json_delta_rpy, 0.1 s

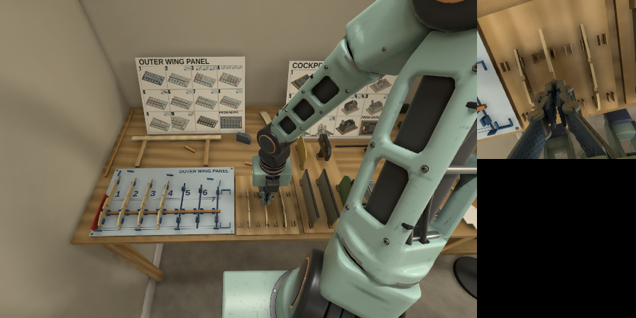R 327 47 917, 0 0 -100, 1 -100 0, 3. Base. Head -1 52. Camera -4 134 1536, 62 -1 -78, -1 -100 0

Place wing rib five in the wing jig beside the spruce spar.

{"arm": {"position": {"x": 0.7, "y": 18.3, "z": 9.0}, "grip": 0.00}}
